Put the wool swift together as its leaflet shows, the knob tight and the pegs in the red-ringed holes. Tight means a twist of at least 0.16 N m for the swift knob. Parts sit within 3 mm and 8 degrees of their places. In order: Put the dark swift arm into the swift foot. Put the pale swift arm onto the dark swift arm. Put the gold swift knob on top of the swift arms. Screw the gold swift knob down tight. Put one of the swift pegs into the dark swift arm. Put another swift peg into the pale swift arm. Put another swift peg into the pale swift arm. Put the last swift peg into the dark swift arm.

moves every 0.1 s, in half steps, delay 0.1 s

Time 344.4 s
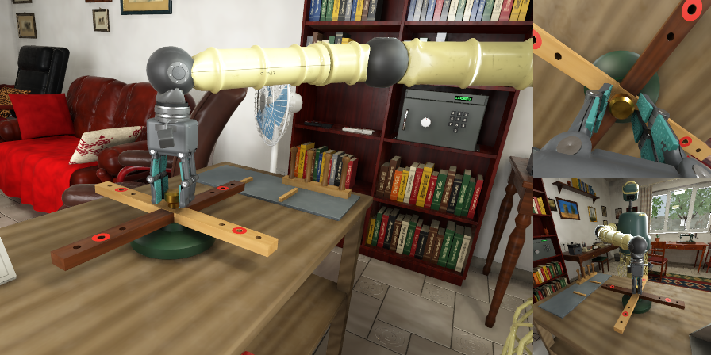C517 R459561408500600500401500510044e567492458

R502502498500400500500
R500502498500402500500
R500502500500400500500
R500502500500400500500
R500502500500406500500
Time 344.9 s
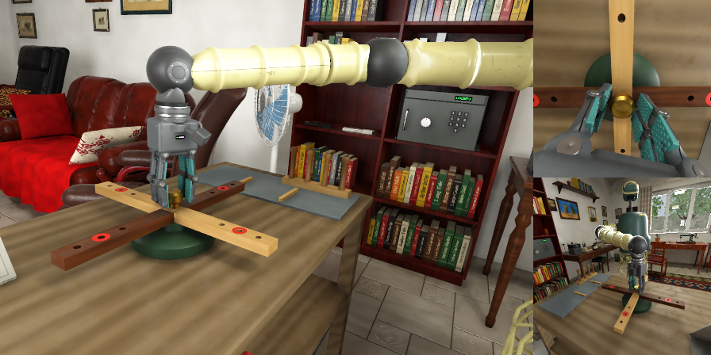C517 R459560408500600500433499426044e567492458

R500502500500420500483
R500502500500444500500
R500502500500472500500
hold
hold
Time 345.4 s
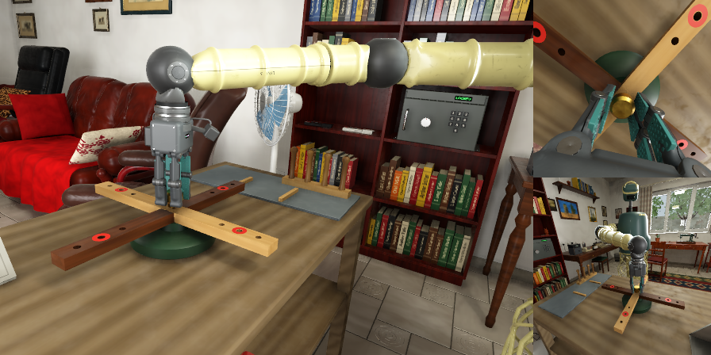C517 R458560408500600500489500401034e567492458

R500502500500506500500
R500502500500530500504
R500502500500558500500
R500502500500582500500
R500502500500594500500
